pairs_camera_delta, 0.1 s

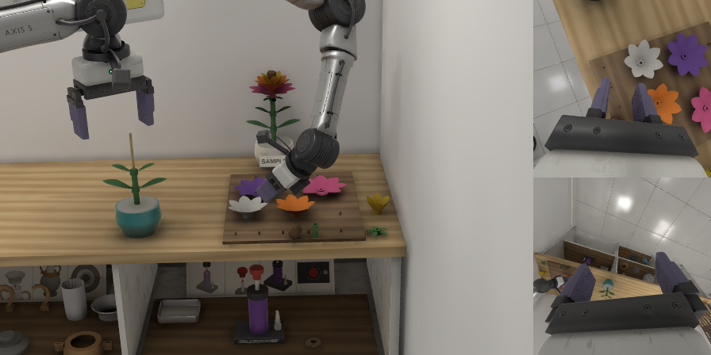R -233 -85 1336, 3 92 39, -86 23 -46, 94. L 7 29 2003, -60 53 61, 50 -35 79, 36. Base. Camera 927, -3 -92 -39

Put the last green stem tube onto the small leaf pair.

R: position x=+0 y=+0 z=+0 | L: position x=+50 y=+18 z=-4 rotation rx=+0.3 ry=+5.2 rz=+1.6
